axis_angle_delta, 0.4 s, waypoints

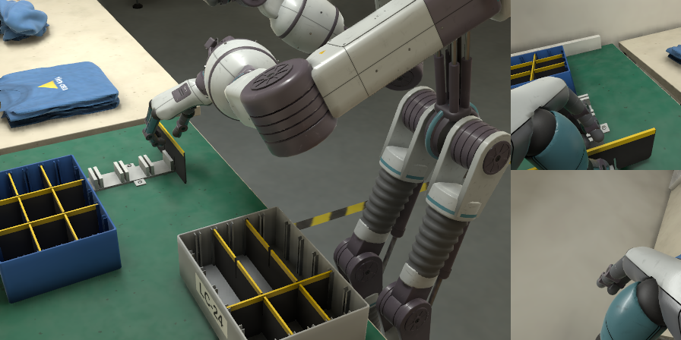R 439 -477 381, 91 42 6, 42 -91 0, 119, tips 21 -14 152, 30 130 154, 6 130 155. L 477 -316 89, 1 -39 -92, -100 -1 -1, 24, tips 21 -36 153, 30 -80 154, 5 -80 154. Camera 888 953 812, -38 -76 -53, -89 45 0

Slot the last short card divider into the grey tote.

right position: 0.0 0.0 0.0; thumb: 0.0 0.0 0.0
left position: 0.0 0.0 -0.6; rotation: -0.88 0.05 0.48 0.3; gripper: 1.5; thumb: 0.0 -0.6 0.0; index: 0.0 0.7 -0.2; middle: 0.0 0.6 -0.3
